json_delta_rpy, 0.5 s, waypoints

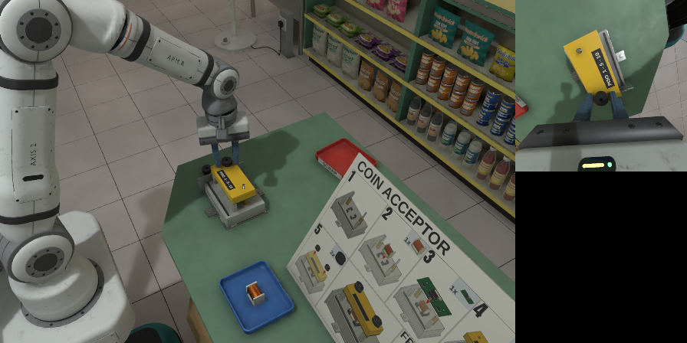R 487 86 104, 0 0 -100, -94 33 0, 32. Base. Camera 195 -640 807, 33 64 -69, 87 -49 -4

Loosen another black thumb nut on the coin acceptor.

{"arm": {"position": {"x": 0.0, "y": 0.3, "z": 0.1}, "rotation": {"roll": -0.1, "pitch": 0.1, "yaw": -45.8}}, "base": {"forward": 0.1, "left": 0.0, "turn_left": 0.0}}
